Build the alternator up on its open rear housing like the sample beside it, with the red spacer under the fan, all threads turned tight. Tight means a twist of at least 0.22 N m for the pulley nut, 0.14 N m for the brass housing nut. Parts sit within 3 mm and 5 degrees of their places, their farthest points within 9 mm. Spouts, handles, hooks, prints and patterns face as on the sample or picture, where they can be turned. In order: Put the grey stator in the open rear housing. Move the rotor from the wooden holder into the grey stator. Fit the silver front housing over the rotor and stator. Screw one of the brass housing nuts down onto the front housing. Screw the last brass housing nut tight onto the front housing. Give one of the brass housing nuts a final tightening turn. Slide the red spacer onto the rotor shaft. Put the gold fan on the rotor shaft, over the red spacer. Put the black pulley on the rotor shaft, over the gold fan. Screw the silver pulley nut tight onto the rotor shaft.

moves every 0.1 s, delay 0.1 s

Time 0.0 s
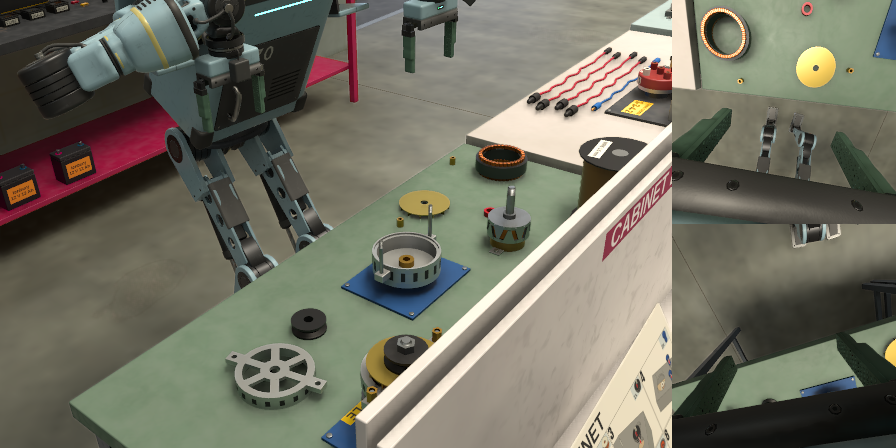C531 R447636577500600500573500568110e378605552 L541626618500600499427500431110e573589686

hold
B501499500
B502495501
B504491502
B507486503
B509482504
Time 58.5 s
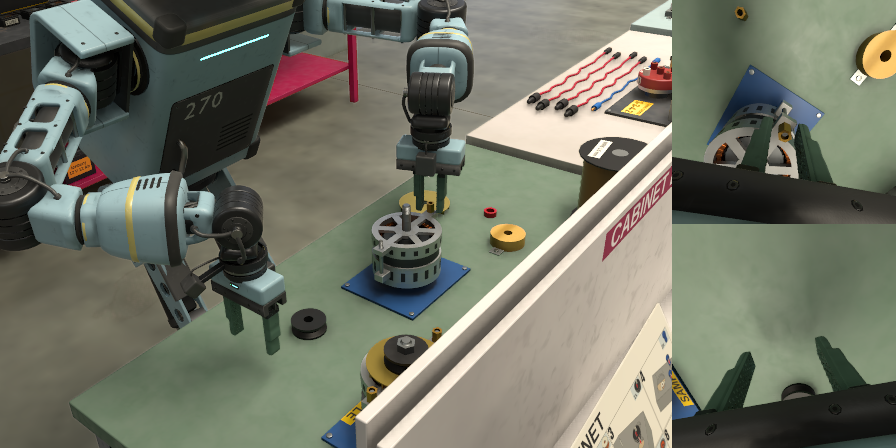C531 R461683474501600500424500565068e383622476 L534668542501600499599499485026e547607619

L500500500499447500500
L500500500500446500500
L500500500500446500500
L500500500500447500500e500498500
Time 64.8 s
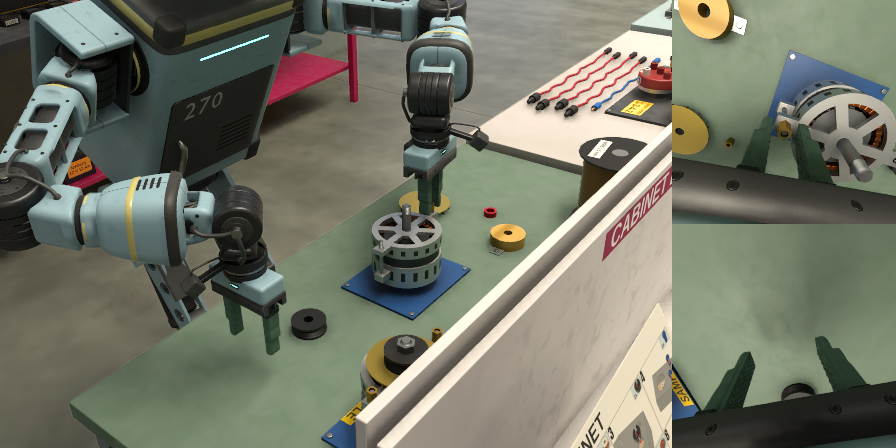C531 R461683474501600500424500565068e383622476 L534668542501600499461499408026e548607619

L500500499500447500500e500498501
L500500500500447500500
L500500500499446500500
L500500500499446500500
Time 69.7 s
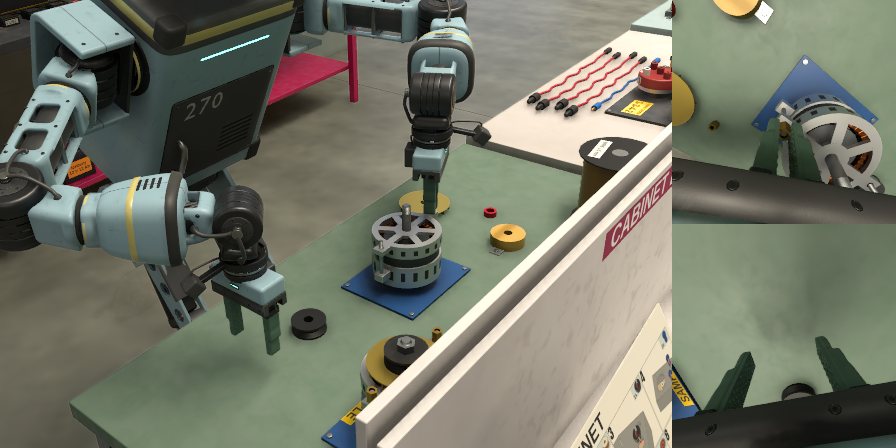C531 R461683474501600500424500565068e383622476 L534668542500600499454499411012e548607619

L499499501500555499500
L499499501501551499500
L499499501500531499500e500496500
L499499501500511500500
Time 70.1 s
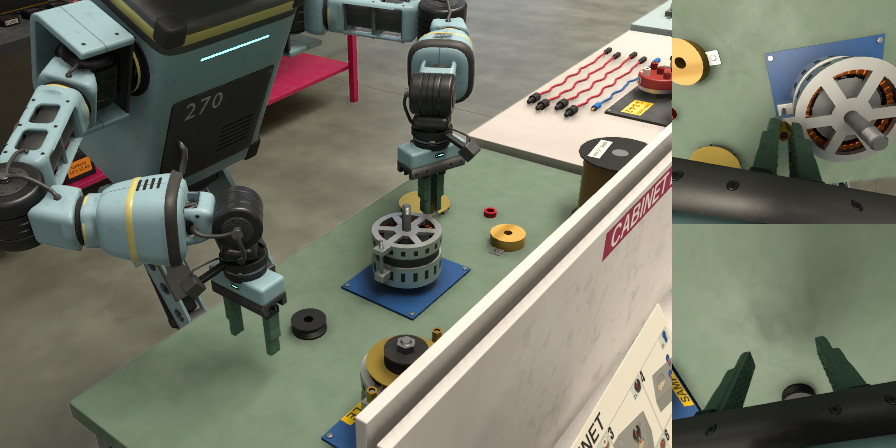C531 R461683474501600500424500565068e383622476 L534668542501600499406500467012e548607619

hold
hold
L499499501500500500523
hold
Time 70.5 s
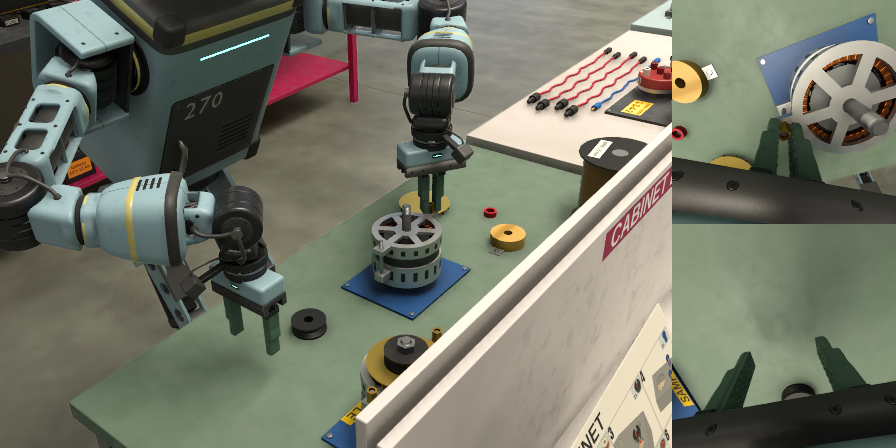C531 R461684474501600500424500565068e383622476 L534668542501600499404500471015e548606619

L500499500
hold
L500499499
L501491500
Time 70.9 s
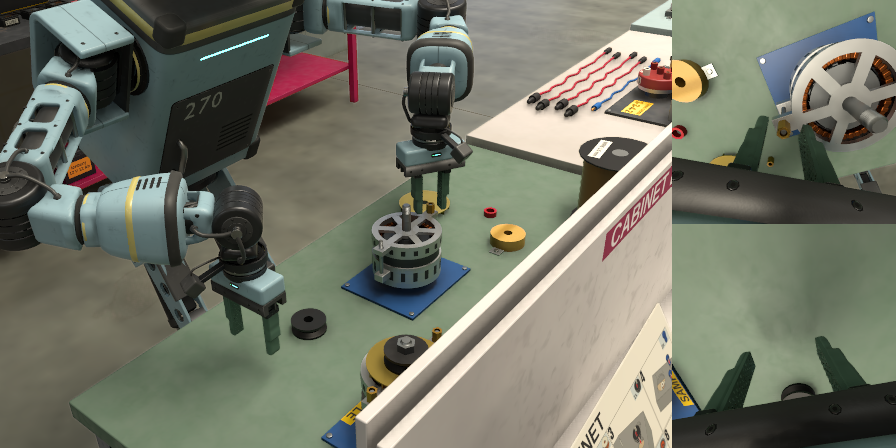C531 R461683474501600500424500565068e383622476 L534668542501600499404500471035e548606619

L501483501500499500500
L499481506500496500500
L496485512501492500500
L494492519500487500500
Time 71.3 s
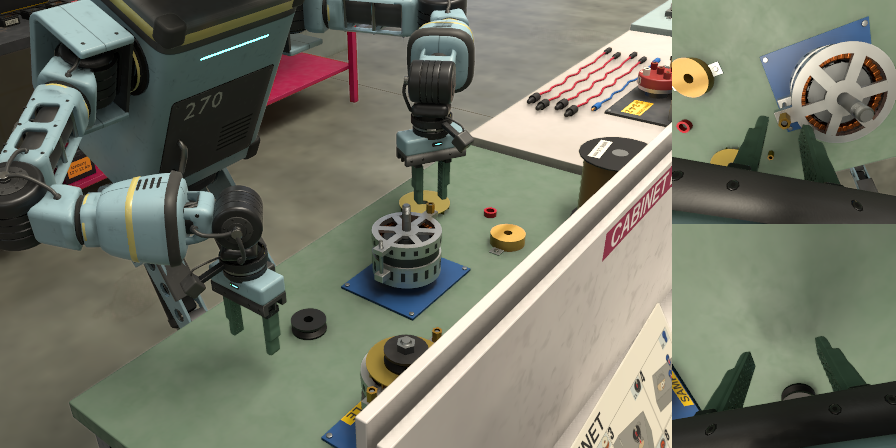C531 R461683474501600500424500565068e383622476 L534661544501600499405500467035e549603621

L491500524500484500500
L490505527500483500500
L490508527500482500500
L490510526500482500500
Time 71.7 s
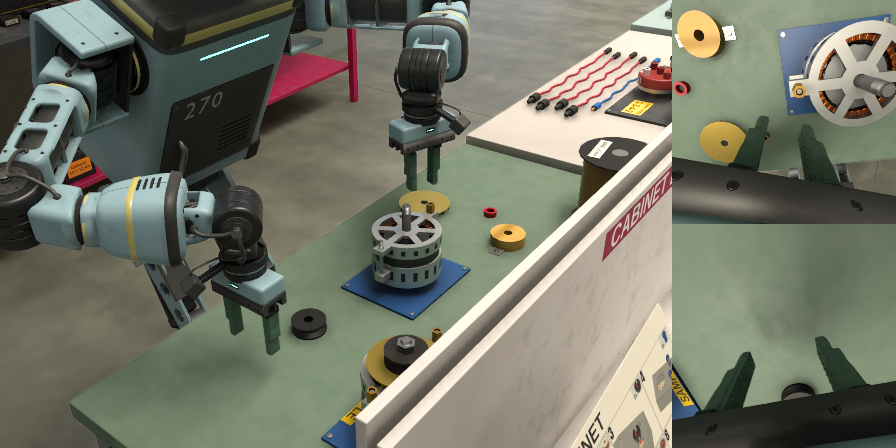C531 R461683474501600500424500565068e383622476 L530661555501600499416500446035e552603631

L490511525501483501500
L491513524501483501500e503503518
L492516523500482500500
L492518521500482500500
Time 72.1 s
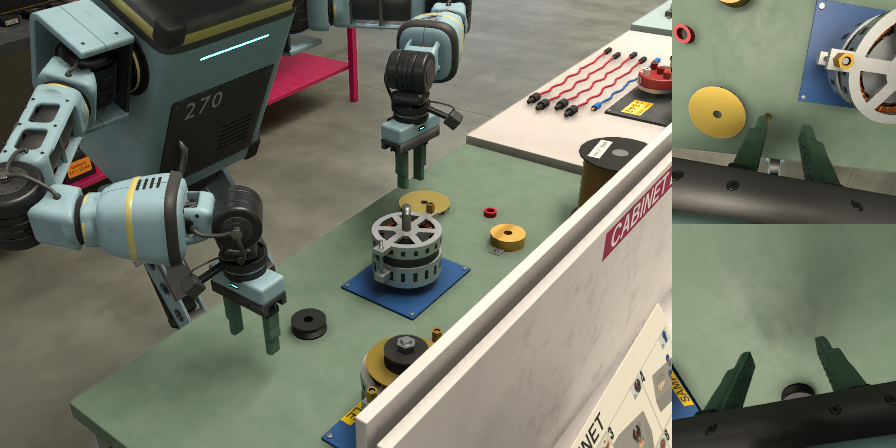C531 R461683474501600500424500565068e383621476 L527667566501600499433500426035e554605639

L492521519500483500500
L494523515500483500500
L495526512500483501500
L497525508501484501500
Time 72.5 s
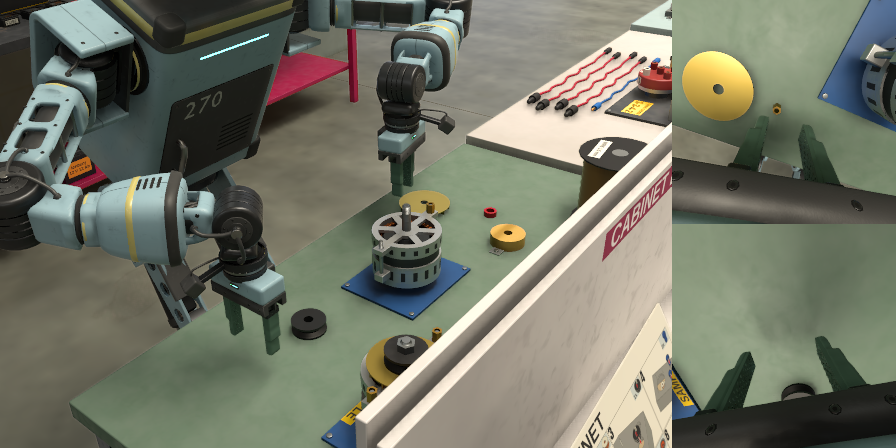C531 R461683474501600500424500565068e383622476 L524676573500600499455500411035e554611644

L499520504500487500500
L500512501500493500500
hold
hold
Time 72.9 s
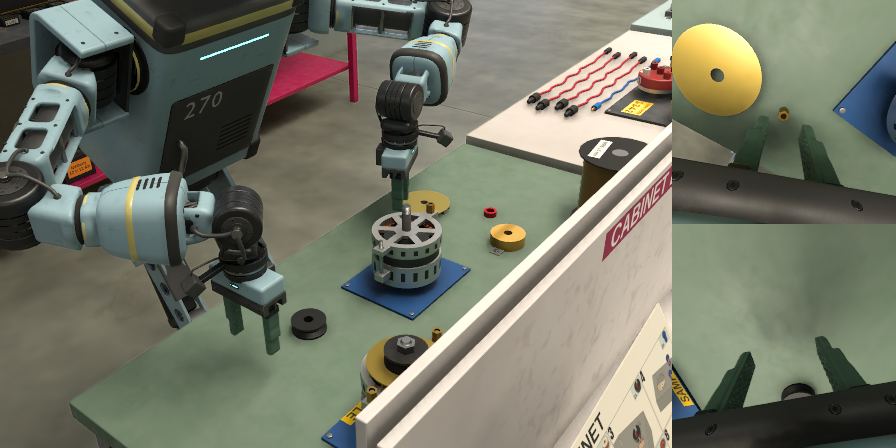C531 R461683474501600500424500565068e383622476 L523684575500600500470500405035e554614645

hold
L499506501500500499500
L498514501499500499500
L498518501
